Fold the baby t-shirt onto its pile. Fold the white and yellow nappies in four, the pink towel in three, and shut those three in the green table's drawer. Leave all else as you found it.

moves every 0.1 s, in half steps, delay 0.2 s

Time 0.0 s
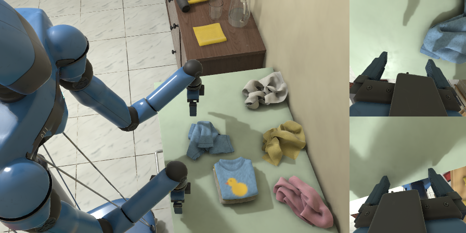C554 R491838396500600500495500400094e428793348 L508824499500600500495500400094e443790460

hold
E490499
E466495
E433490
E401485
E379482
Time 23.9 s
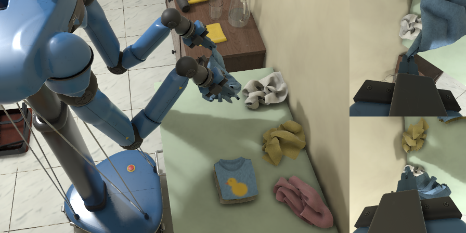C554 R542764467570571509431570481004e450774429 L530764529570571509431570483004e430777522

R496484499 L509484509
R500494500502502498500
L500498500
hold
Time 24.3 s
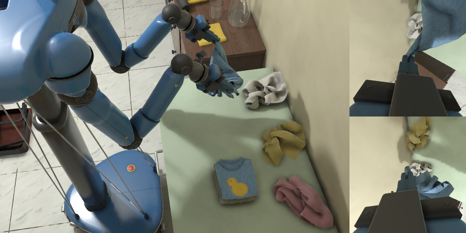C554 R541759467574567510434574491004e449774429 L533759532573567510433574491004e433776523

hold
L500500500
hold
hold
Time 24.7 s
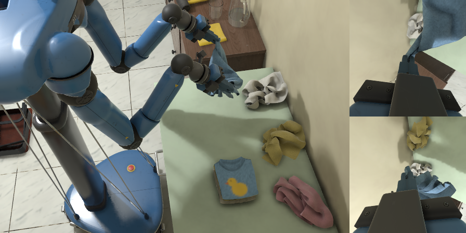C554 R541759467574567510434574491004e449774429 L533759532573567510433574491004e433776523

hold
hold
hold
hold
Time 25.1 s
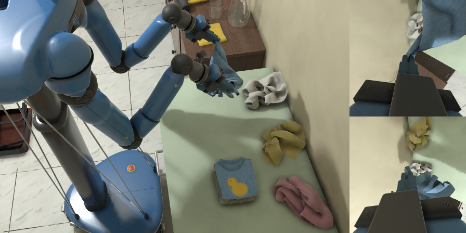C554 R541759467574567510434574491004e449774429 L533759532573567510433574491004e433776523

hold
R478522497501500504500 L478520497499502504500
R456544494499500510500 L458544495499502510500
R444554493498500514500 L444556493498500512500
R439558492498502516500 L437558490498500514500
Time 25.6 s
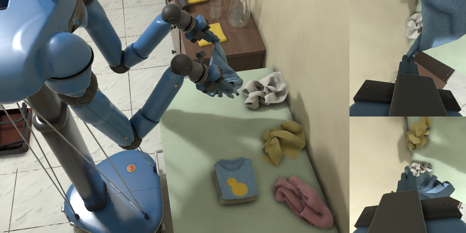C554 R538763467572569510432573491004e445775427 L530763532572569509432572491004e428777523

R439564490498502516500 L439564490498500516500
R444568493498500516500 L446566493498500516500
R458568495498500516500 L458568495498500516500
R472568496498500516500 L472568496498500518500
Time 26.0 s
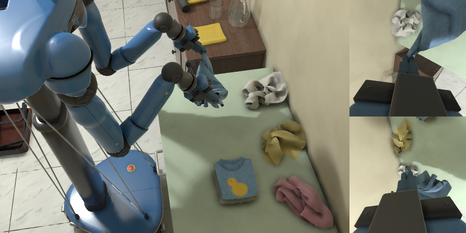C554 R525776465564576508424565490004e435778421 L517776530564576508424565490004e413778522

R488568498500500516500 L486568498500502518500
R500568500500500516500 L498566500500502516500
R508566501498500516500 L508568501498500516500
R512568502498500516500 L512568502498500516500
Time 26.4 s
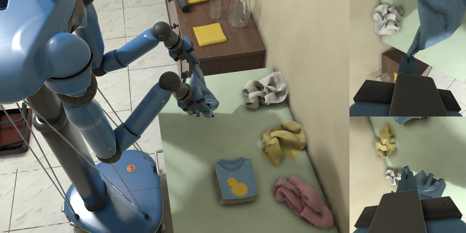C554 R520791465555583507417555489004e431778418 L512791529554584507417554490004e409778522

R514566502498500516500 L516566502498500514500
R516566502498500516500 L518566502498500514500
R522564503498500514500 L522564503498500516500
R528562504498500514500 L528562504498500516500
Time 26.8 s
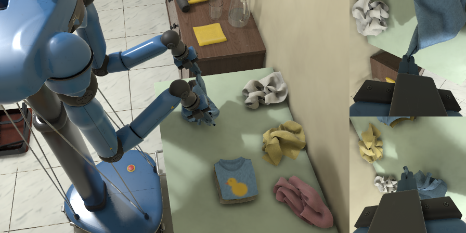C554 R523806465544590506411544488004e435778420 L515806529544590506411544489004e414778522

R536560505498500516500 L534562504498500516500
R540560505498500516500 L540560505498500516500
R542558505498500516500 L542556505498500514500
R540554505498500514500 L540554505498500514500
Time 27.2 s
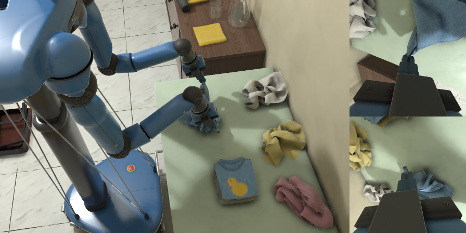C554 R530820466533594504407534488004e444776424 L521821530533594505406533488004e425777523

R536550505498500512500 L536550505498500514500
R530546504500500512500 L532546504498500512500
R528540504500500512500 L526542503499500510500
R522534503499500510500 L522534503499500510500
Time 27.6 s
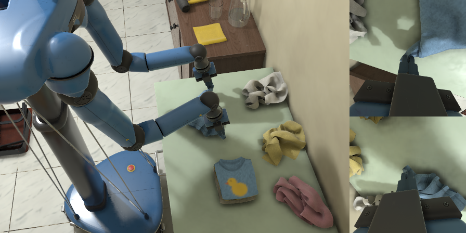C554 R539833467523597503404523487004e455772429 L530833531522597503403523488004e439775524

R512518502 L512518502
R504504501
R500498500500500500500 L498498500
hold
